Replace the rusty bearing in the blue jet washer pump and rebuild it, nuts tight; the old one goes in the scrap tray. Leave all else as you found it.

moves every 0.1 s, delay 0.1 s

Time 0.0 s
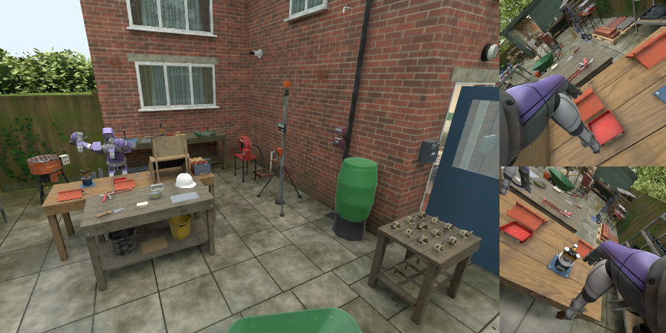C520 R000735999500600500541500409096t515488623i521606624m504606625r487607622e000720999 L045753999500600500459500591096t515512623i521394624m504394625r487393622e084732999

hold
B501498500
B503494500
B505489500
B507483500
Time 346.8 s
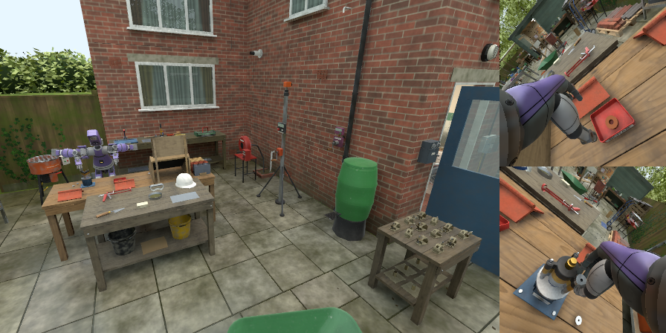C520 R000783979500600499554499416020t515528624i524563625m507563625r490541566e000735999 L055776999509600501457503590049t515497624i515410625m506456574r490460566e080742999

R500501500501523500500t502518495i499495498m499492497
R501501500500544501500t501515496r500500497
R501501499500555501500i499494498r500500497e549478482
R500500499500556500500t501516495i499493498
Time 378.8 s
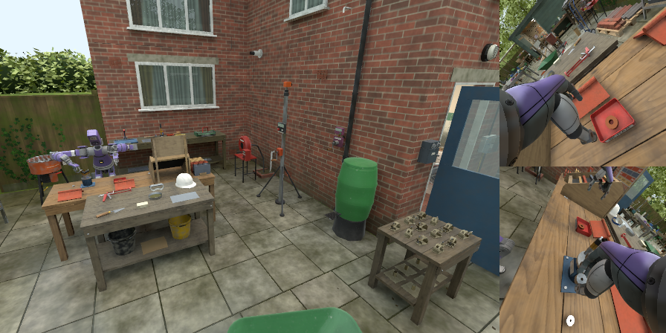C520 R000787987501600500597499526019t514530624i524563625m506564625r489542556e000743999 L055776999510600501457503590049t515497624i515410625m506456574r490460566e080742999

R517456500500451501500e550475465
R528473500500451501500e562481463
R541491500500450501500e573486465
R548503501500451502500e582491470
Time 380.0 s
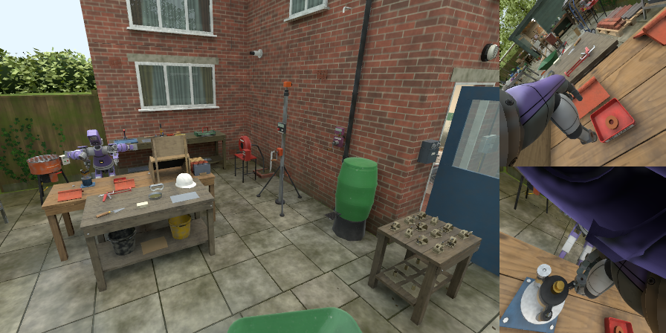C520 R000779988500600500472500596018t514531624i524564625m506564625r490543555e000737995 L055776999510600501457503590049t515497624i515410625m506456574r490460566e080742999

hold
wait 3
R500502500
R499503500
R499506500t503512497i499494498
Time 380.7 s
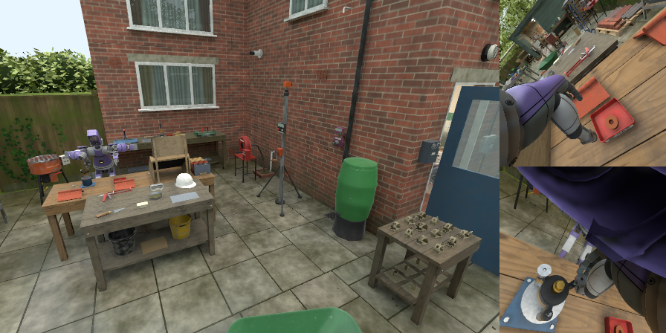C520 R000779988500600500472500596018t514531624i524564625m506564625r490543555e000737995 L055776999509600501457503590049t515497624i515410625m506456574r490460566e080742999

R500507500
R500505499
hold
R500500500
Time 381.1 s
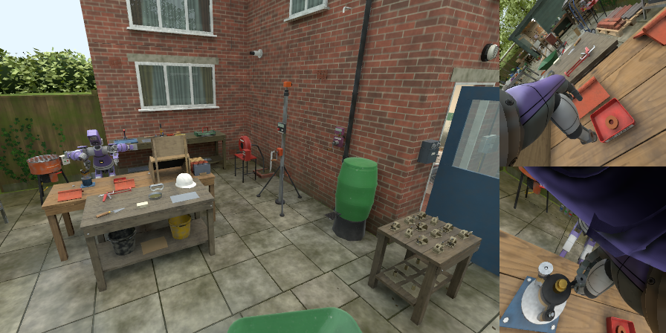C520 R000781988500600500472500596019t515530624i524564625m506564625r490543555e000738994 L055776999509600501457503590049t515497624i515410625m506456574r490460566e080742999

hold
Rt501514496i499493498
R500502500t501515495m499493497
R500504500500503500500e497500500
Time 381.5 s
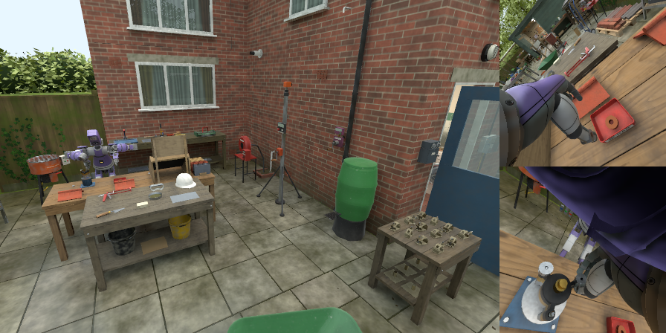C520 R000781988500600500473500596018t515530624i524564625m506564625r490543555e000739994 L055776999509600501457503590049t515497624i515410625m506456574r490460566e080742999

R500503500500523500500e482498499
R499501500500544500500
R499500500501554500500e451499501
R499500500501556500500
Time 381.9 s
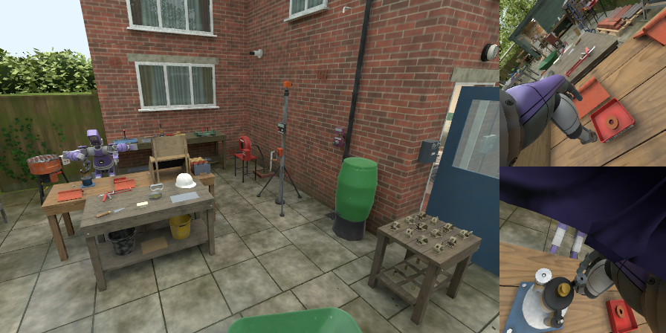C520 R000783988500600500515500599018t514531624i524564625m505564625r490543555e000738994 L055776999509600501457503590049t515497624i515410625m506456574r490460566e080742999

R500500500500557499500e446494509
R499500500500557499500
R499500500500556499500
R500500500500555499500e462484518
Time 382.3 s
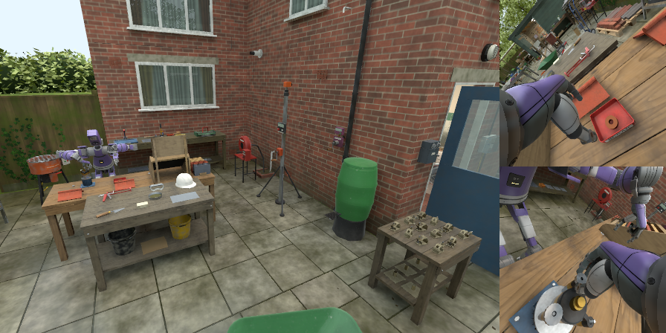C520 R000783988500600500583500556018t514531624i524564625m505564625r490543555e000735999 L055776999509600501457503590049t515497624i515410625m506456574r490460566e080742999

R500500500500551499500
R500500500500544499500
R500500500500542500500t503514496i498492498
R500500500500541500500e499489505
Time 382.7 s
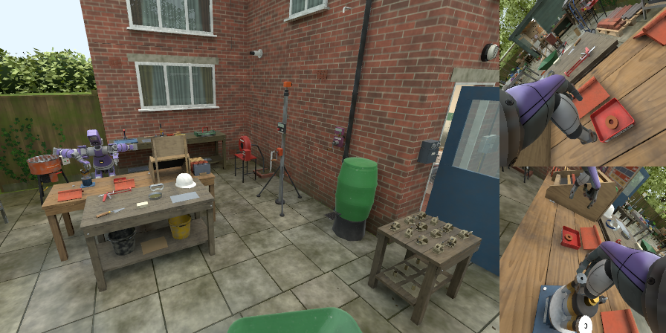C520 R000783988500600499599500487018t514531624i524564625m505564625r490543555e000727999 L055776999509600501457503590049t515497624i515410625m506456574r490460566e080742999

R501500500500540500500e503500498
R500501499500543500500t501507498i499496499m500497499e512508491
R501500499500549500500t499500500i501500500m500500501
R501500499500533499500t500499500i500501500m500501500
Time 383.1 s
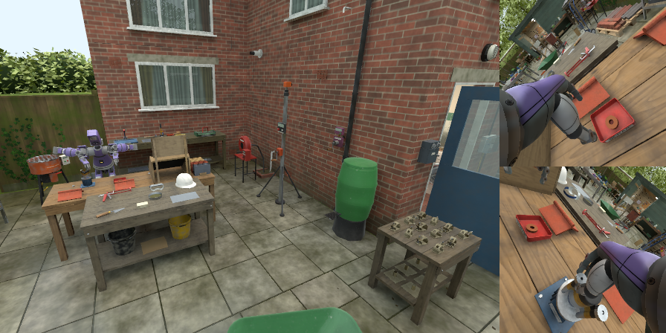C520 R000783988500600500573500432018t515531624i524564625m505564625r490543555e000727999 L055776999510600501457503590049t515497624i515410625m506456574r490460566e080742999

R501500499500495500500t500499500i500502500m500502500
R500500500500463500500t501499500i500503500m500503500
R499500499500453500500t501498500i500503500m500503500
R500500499500454500500m500501500
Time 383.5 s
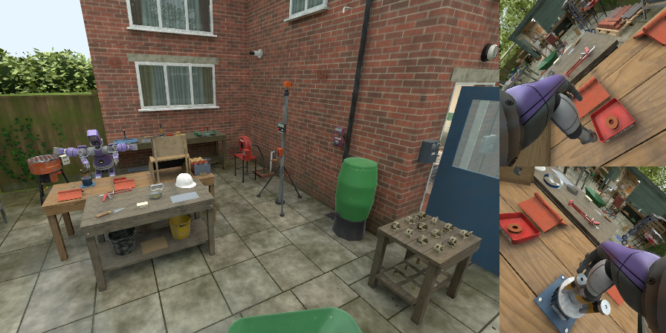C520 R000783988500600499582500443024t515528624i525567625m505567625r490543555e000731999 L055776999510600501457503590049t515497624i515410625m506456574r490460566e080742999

R501500499500454499500i500502500m500501500r500499503e498524495
R500500499500453499500t500498500r500498506
R499500499500451500500i499501500m501501500r500497506
R500500500500447500500r500499505
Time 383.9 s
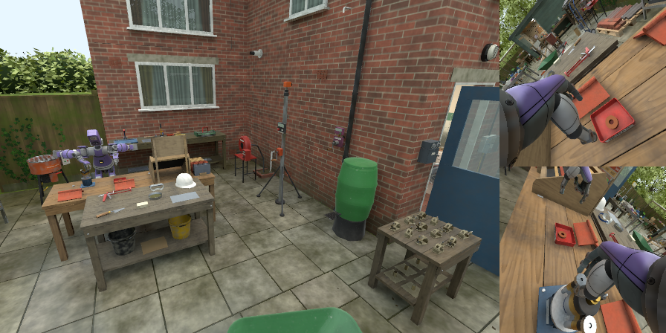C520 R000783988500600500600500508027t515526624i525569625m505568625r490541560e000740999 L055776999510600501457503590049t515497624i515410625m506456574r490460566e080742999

R501500501500445500500r500500504
R501500500500444500500r500500503
R501500500500443500500r500500503e552506487
R501500500500444500500 Le500499501
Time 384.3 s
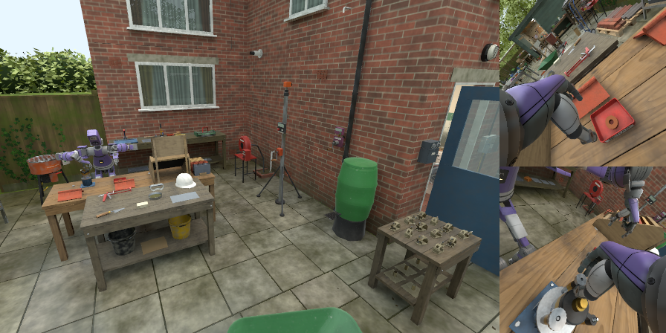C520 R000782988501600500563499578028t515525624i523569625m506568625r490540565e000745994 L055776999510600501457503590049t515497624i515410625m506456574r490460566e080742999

R500500500499444501500
R500500500499443501500e552491500
R501501500499443501500e547475506 Le500500500
R501500500498443501500e541458512
